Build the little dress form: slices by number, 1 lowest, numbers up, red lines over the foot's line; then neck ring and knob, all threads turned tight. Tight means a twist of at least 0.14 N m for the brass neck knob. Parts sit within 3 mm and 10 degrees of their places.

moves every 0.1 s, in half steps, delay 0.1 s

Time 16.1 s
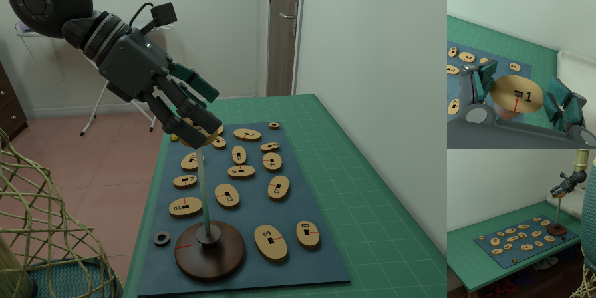C533 R493550350571570503505500400091e441388346

R497586500
R498596501
R498606501
R498610501
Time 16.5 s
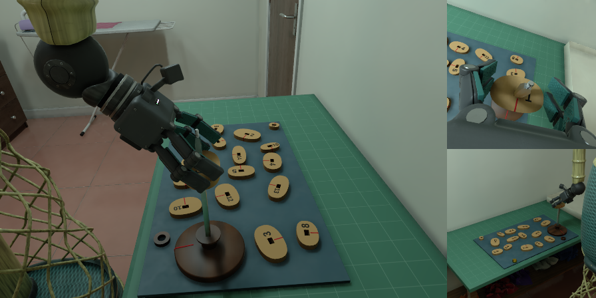C533 R493570350571570503505499400091e456406348

R498608501
R498606501
R497602500
R497578500
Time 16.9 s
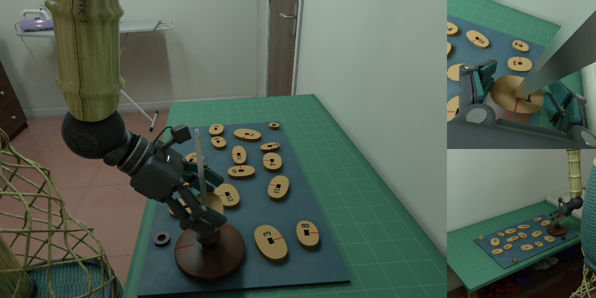C533 R493594350571570503505500400091e469432348

R498548501
R498520501
hold
hold
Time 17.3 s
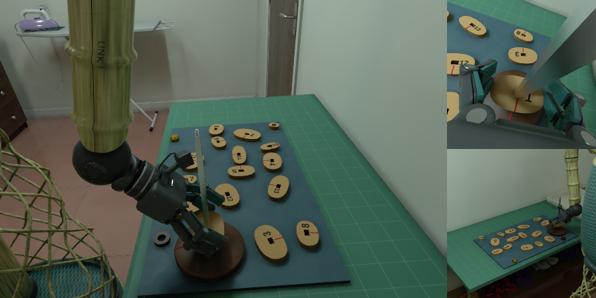C533 R493604350572570503505499400091e473445349

R498498501500500500513
hold
hold
hold
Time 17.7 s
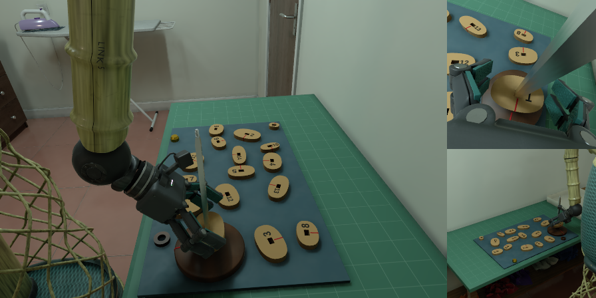C533 R493604350572570503505499400104e473445349

R499496498
R486484499
R469468500
R449450503500496500500
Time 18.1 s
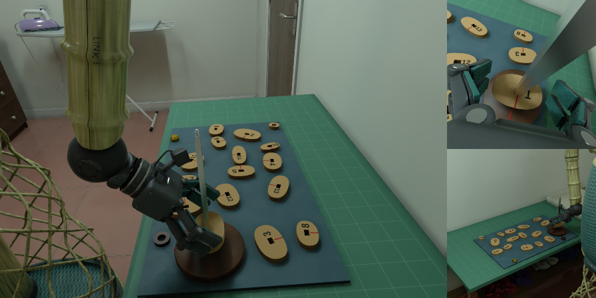C533 R491601350572570503505499400104e473444349

R431438513501492502500
R428436538500486500500
R432444569500480500500
R449462599500474500500
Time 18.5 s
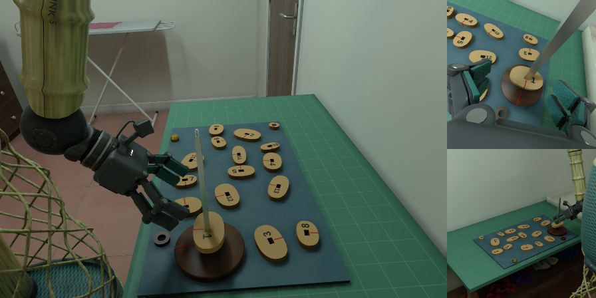C533 R476588356571570509513500401104e469434351

R470478615500472500500
R491494621500472500500
R508504623501470502500
R521512620501470502500
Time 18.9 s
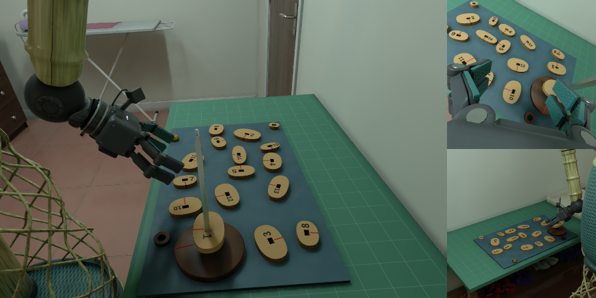C533 R471584381567570523533499406104e465428367

R531518617500468500500
R540522612500468500500e502512512
R546526610501468502500e513520484
R555528602501468502500
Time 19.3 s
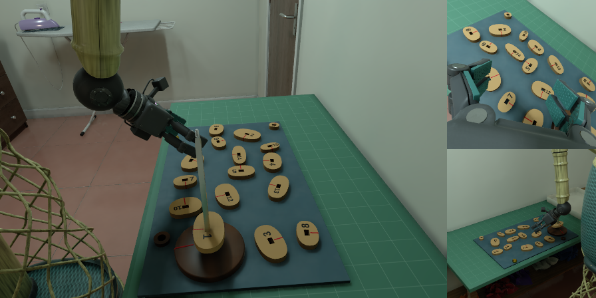C533 R479588407560570538554499416104e463429377

R560530598501468502500
R561532600501468502500
R566534596500470500500
R569536591500472500500
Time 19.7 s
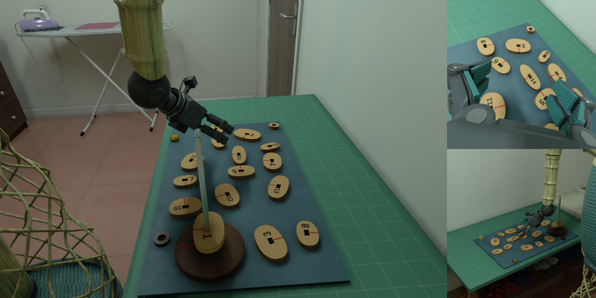C533 R492595429549571551573500431104e465435378

R570538588501474502500
R570540588501476502500
R565538586500478500500
R552532569502482499500
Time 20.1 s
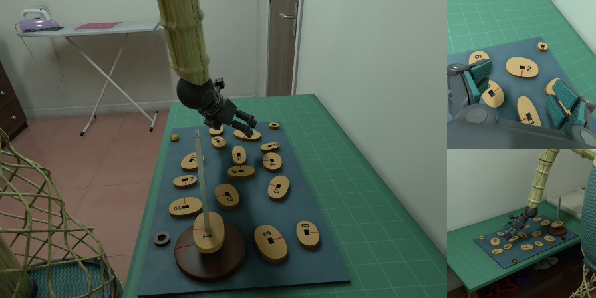C533 R507604449537571560585500447104e469448377

R535522549502488499500
R519510523
R508502506
hold
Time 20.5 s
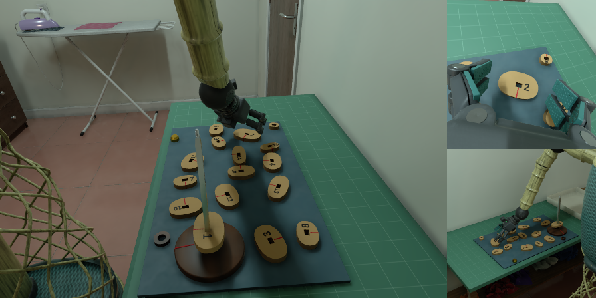C533 R514608458533571562588500453104e472459375

hold
hold
hold
R499500498
hold
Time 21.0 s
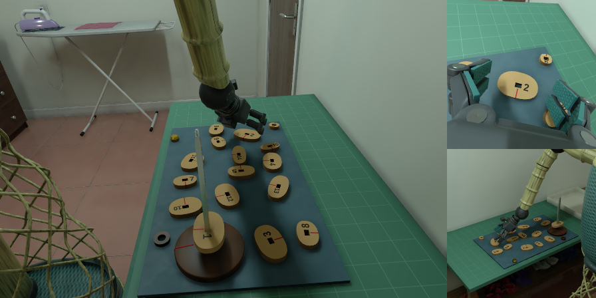C533 R514608458533571562588500453104e472459375

hold
hold
R509512514
R514526527500498500500
R512532524
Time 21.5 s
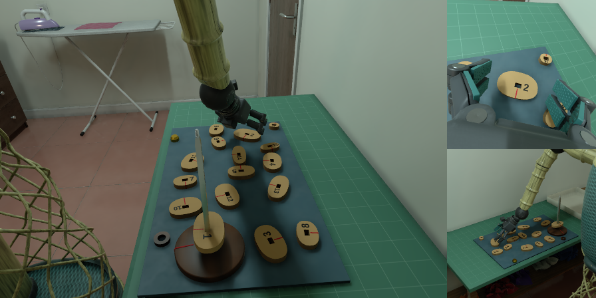C533 R515609459533571563588500453104e472460376

R507528515
R503518510
R501510504
R501504502
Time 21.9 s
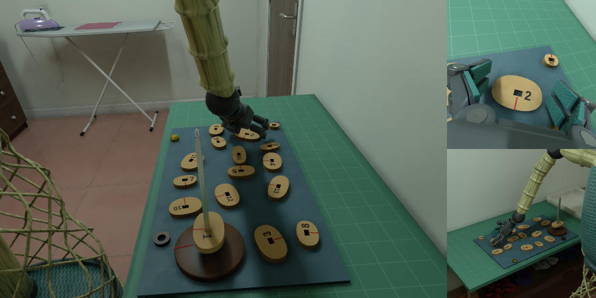C533 R517615463532571563589500454104e473468377

R500502500
hold
hold
hold
hold
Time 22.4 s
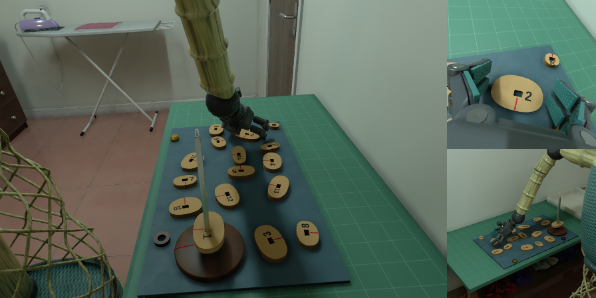C533 R517616463533571563589500454104e473469377

R500500500500500500480
hold
hold
hold
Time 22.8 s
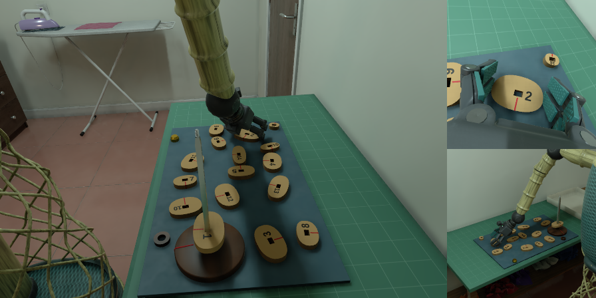C533 R517616463533571563589500454089e473469377

R500488500
R500468500500500500494
R496442483500504500500
R489422452500512500500
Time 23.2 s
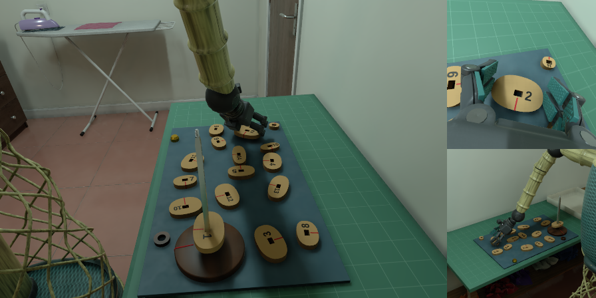C533 R517611463533571563588500453089e473466377

R487410431500518500500
R485412422498522501500
R485414419498524501500
R485416416500524500500
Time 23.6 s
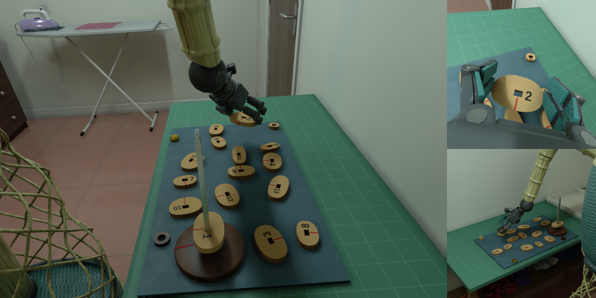C533 R513592447542571557581500441089e468442376

R484416415500526500500
R484418412500528500500
R482420412498528501500
R483424410498530501500
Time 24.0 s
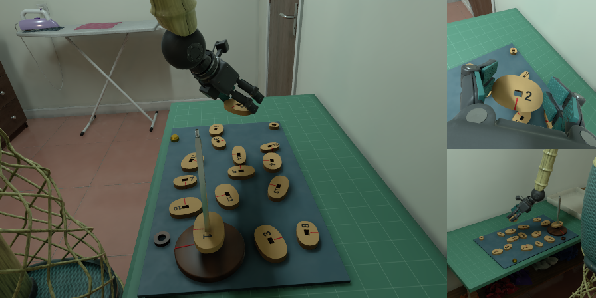C533 R510573428552570548567500426089e460420374

R483426407500530500500
R482426406500530500500
R481430402498530501500
R480434400498530501500
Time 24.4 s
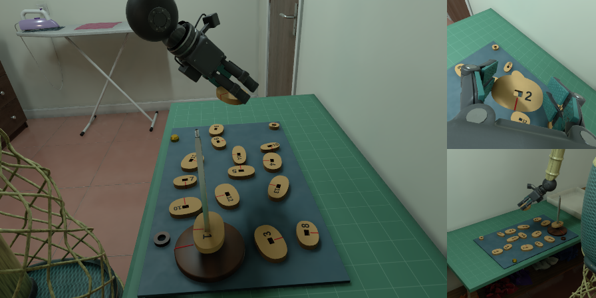C533 R505557407561571535549501413089e449402369

R480438397500530500500
R479444396500528500500
R479454390499528498500
R477462387497526500500
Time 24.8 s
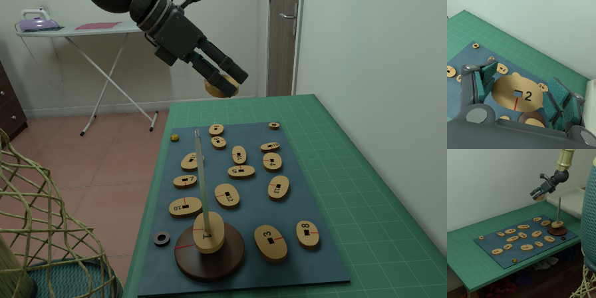C533 R500544385567571521529501404089e438387361

R476474385498524501500
R476486380500524500500
R481498392500520500500
R485504416498516501500
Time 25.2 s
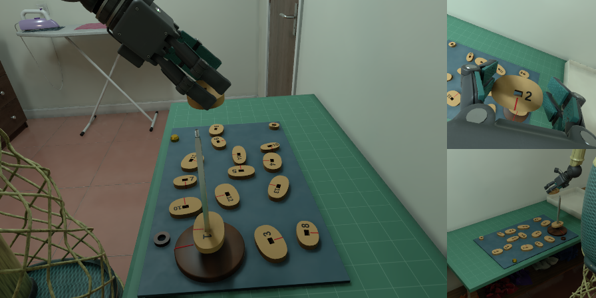C533 R495539359570571509512501401089e433380350

R489506449498510501500
R495502481
hold
hold
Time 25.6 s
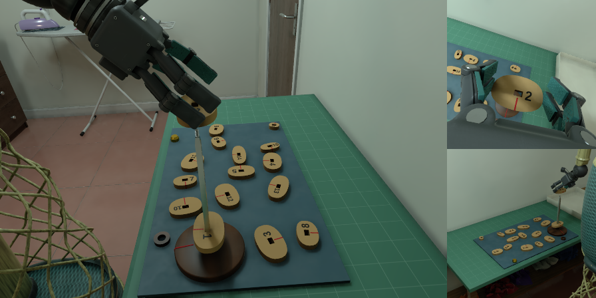C533 R493539350570571505507501400089e433380343

R500518500499502498500
R497540500
R498556501
R501562502
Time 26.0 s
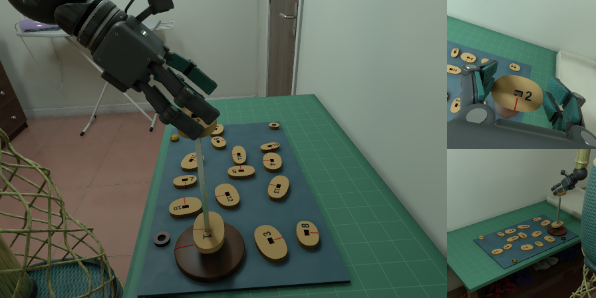C533 R492545350571571504506500400089e437384345

R500570500
R497578500
R498590501
R500600500
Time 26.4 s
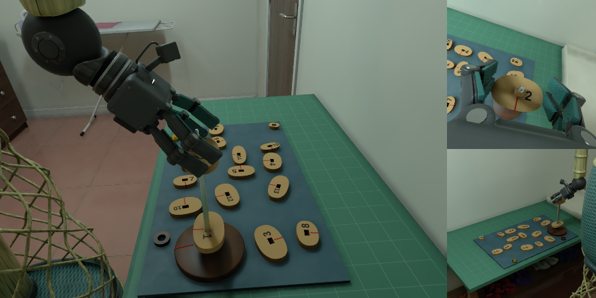C533 R493562350571571504506500400089e450399345

R500606500
R497606500
R497604500
R498598501
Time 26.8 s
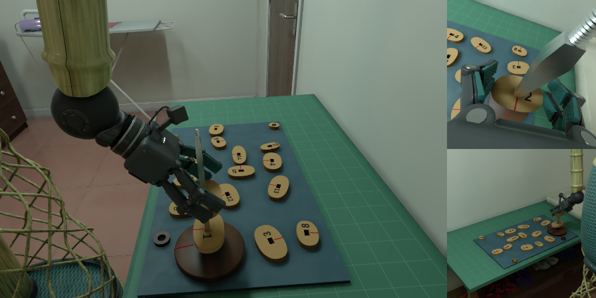C533 R493585350571571504506500400089e465422346

R498572501
R497544500
R497518500
hold
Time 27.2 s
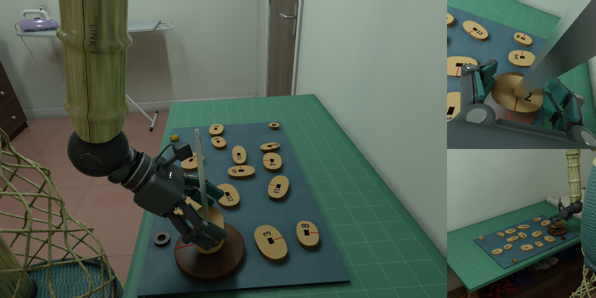C533 R493600350571570504506500400089e472440346

hold
R500498500500500500513
hold
hold
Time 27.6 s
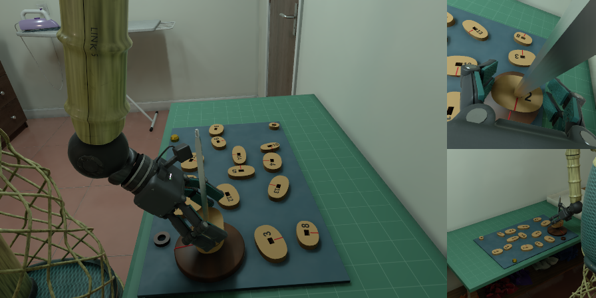C533 R493600350571570504506500400094e472441346

hold
R497498500
R484484500e495488504
R467466498500504500500e491470508
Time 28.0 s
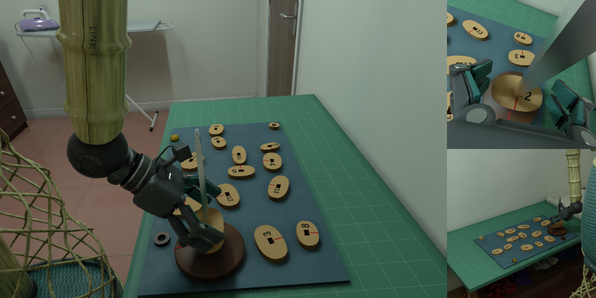C533 R492599350571570504506500400102e472441346

R449444501500516500500e483452517
R440428503500532500500e475438526
R452422514500548500500e466424546
R469420523500558500500
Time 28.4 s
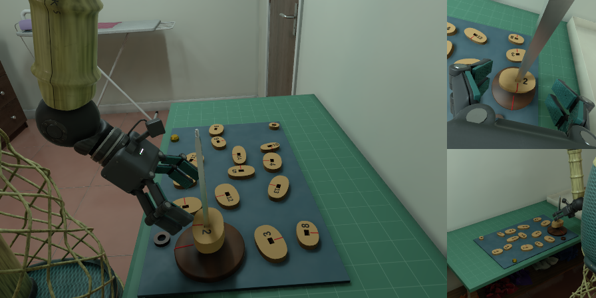C533 R481586350570570492488500401102e468431350

R489428530498560501500
R502436534498560501500
R516446539500558500500
R527458540500558500500e465458542
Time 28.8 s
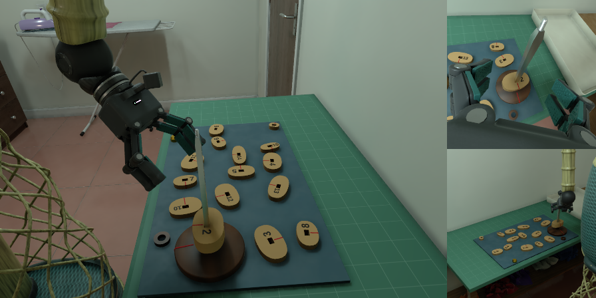C533 R479571356560570462447500415102e458413364

R539466541500560500500e492484491
R552478538500562500500e512508474
R559492531501566502500e522528482
R563508526501568502500e534550485
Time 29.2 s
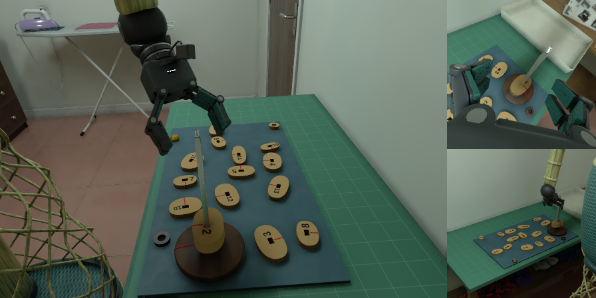C533 R489564365537570439414501449102e455409366

R562520522500568500500e544570482
R560532510498568501500e548584479
R558542501500568500500
R552550494500568500500
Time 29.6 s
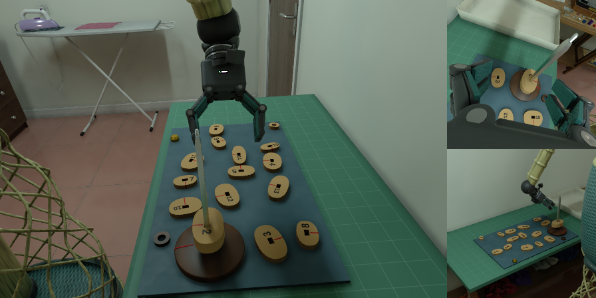C533 R503570368500571429400500500102e464423362

R548556489499568498500
R543560483499568498500
R539564478500568497500
R536570471500568497500
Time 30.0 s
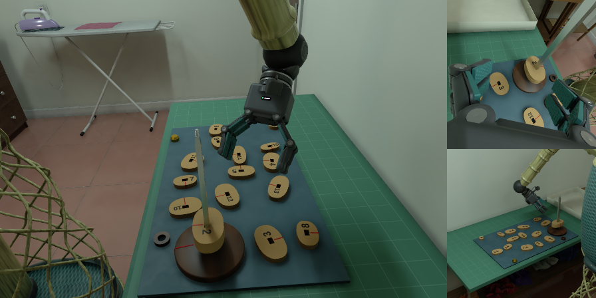C533 R513582365464570439414500551102e473446354

R532574466500568500500
R528578464500566500500
R525580461500562497500e507612432
R518566465500548497500e499594433
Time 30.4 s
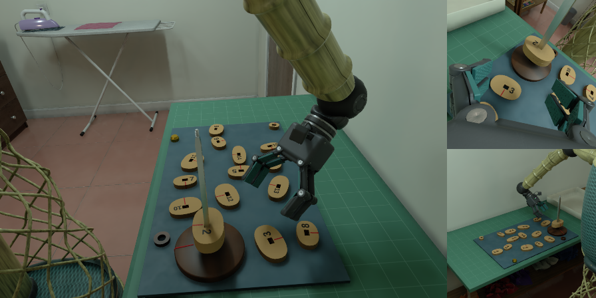C533 R520599358438570465451500587102e478472343

R510548471499534498500e496570451
R503526485499518498500
R500508497
hold
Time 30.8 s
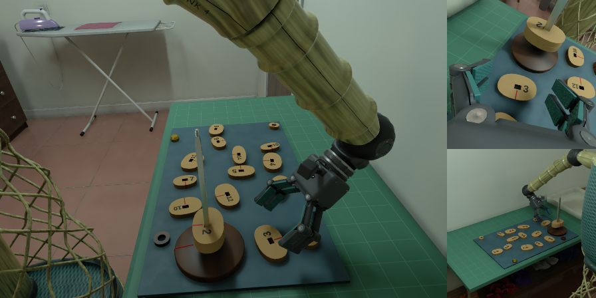C533 R522608353432570479471500596102e477488333

hold
R489514496502498499500
R480528491
R478530492500498500500
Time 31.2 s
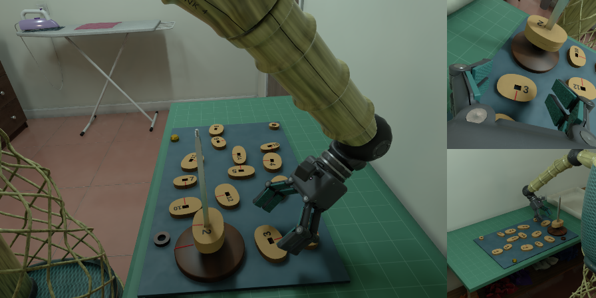C533 R521610352433571479471500596102e477488332

R485524497
R490518500
R494512499
R497506500
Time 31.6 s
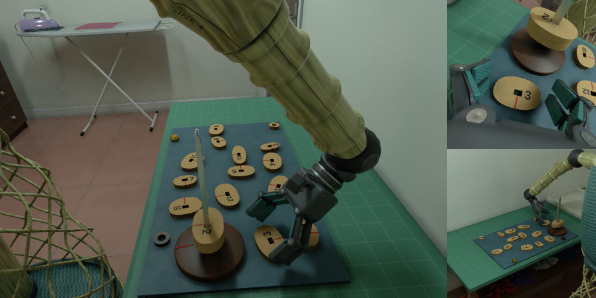C533 R518615352433571479470500595102e477490331

R500502500
hold
hold
hold
hold
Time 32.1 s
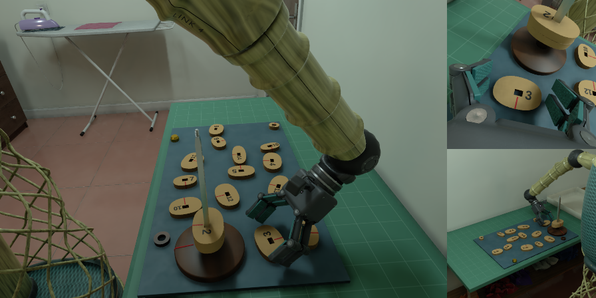C533 R518615351433571479470500595102e477491331

R500500500500500500478
hold
hold
hold
hold
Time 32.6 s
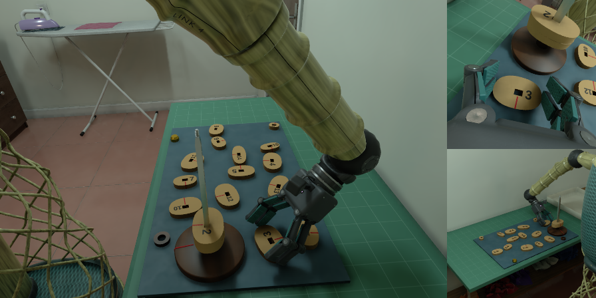C533 R518616351433571479470500595085e477491331

hold
R498488501500500500494
R498466501500498500500
R502440499500482500500
R506416495500454500500
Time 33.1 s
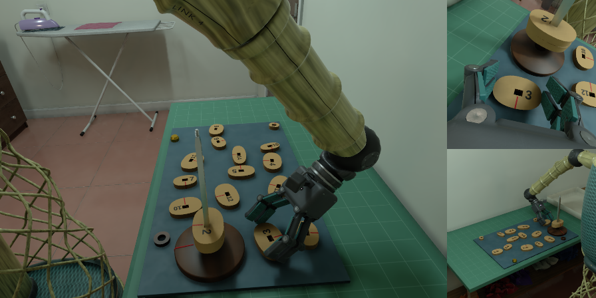C533 R518612351433571478469500595085e477488330

R509408495500436500500
R510410497498428501500e496394539
R509416495498428501500e491394536
R509420495498428501500e485394533
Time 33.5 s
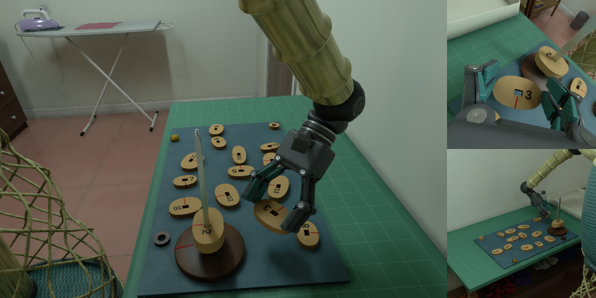C533 R519594350448571452432500573085e477467335

R508424494498426501500
R505426496500426500500
R503428500500428500500
R500430500500430500500
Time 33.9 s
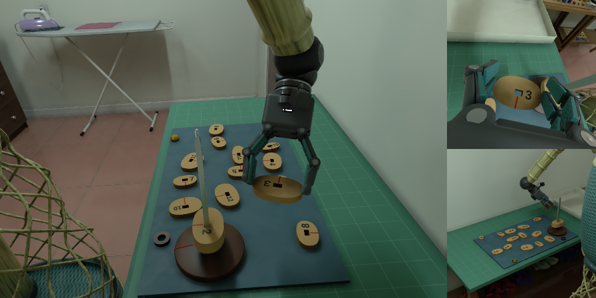C533 R521577349482571432403500525085e473443340

R497432500500428500500
R494434502500428500500
R488434502500430500500
R484434503500430500500
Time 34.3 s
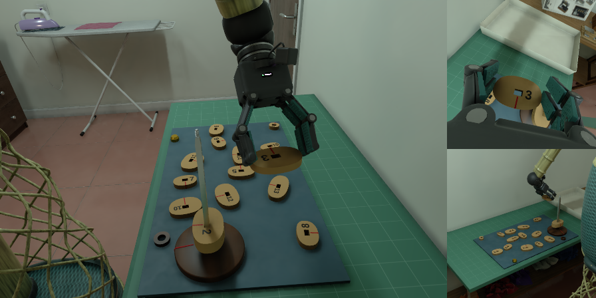C533 R521562349521571433405500470085e464421339

R478434502500430500500
R471438503500430500500
R461444503500430500500
R450450502500432500500
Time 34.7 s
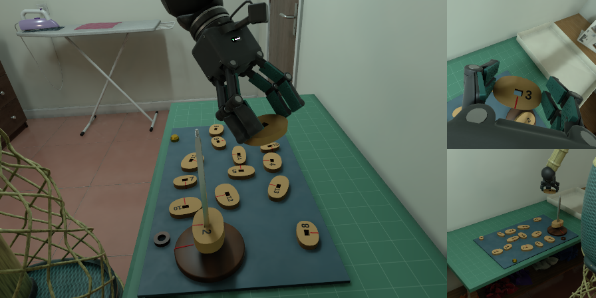C533 R516548350553571453434500425085e451401331

R437460502500432500500e441458391
R425476500501430502500e443478368
R425490497503438500500e451496374
R438500497502454499500e465510397
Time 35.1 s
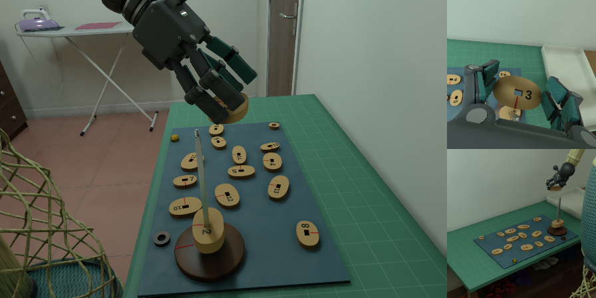C533 R502539351569571487482499402085e438391309

R463504499500472500500e479514434
R486504501e491508471
R500502503500498500500e499502496
Re501500502
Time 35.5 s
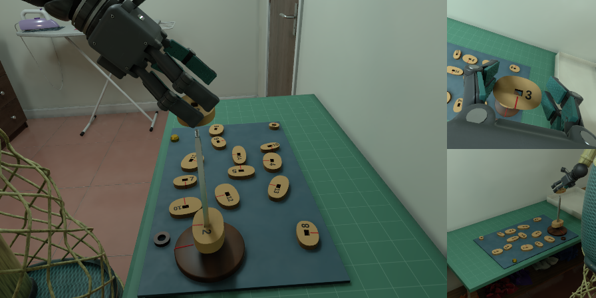C533 R492539350571571504506500400085e432393294

hold
R499510498
R500528500
R501544502500500497500
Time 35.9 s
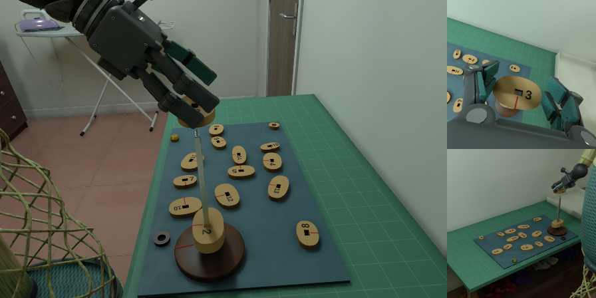C533 R492540350571571504506500400085e433394294

R501556502
R498562501
R497566500
R500576500e551576497
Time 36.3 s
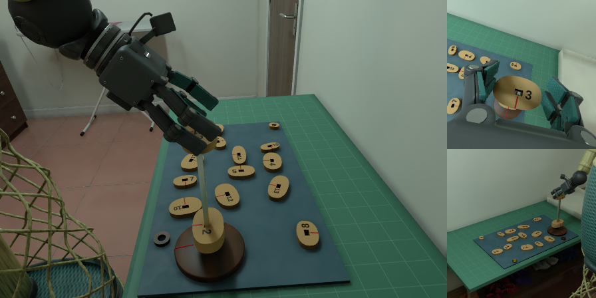C533 R492552350571570504506500400085e443405293

R501590502e556592496
R500600500e557600500
R500602500e554604502
R498600501e547602503
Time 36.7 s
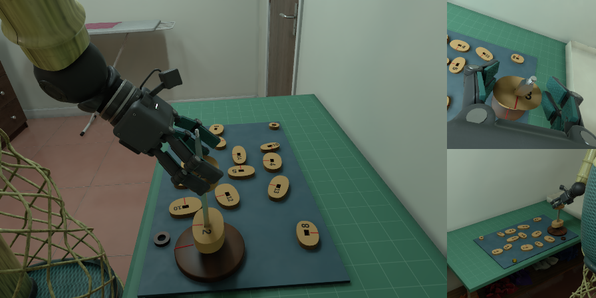C533 R492571350571570504506500400085e455424293

R498600501e540600508
R498582501e530582509
R500554500e518554506
R497528500e508528504
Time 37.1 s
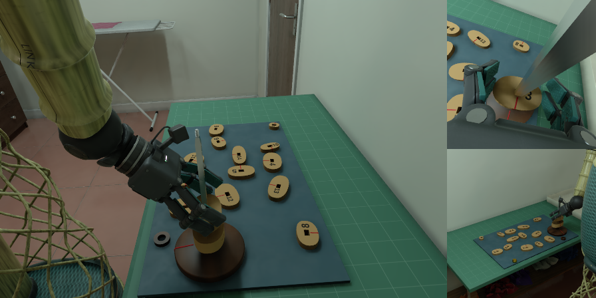C533 R492593350572570504506500400085e464445295

R497510500e503510500
hold
hold
hold
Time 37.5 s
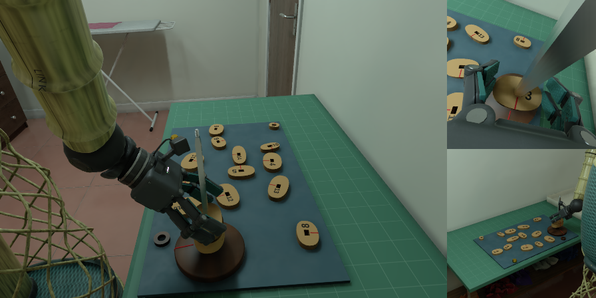C533 R492597350571570504506500400085e465449295

R498498501500500500513
hold
hold
R501500502
R493492501
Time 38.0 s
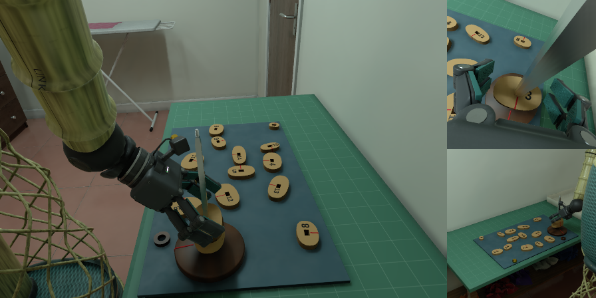C533 R492596350571570504506500400098e465449295

R476476499
R456454503500506500500
R439434514500516500500
R442426540500528500500e502462537
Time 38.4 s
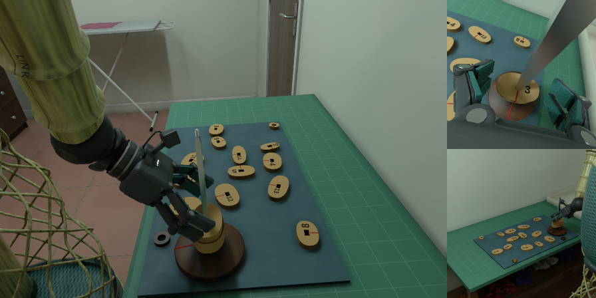C533 R487591350571570503504500400098e464445295

R458432571498538501500e518474576
R484448594498544501500e530490605
R507468603498548501500e533508615
R525488603498550501500e531526614
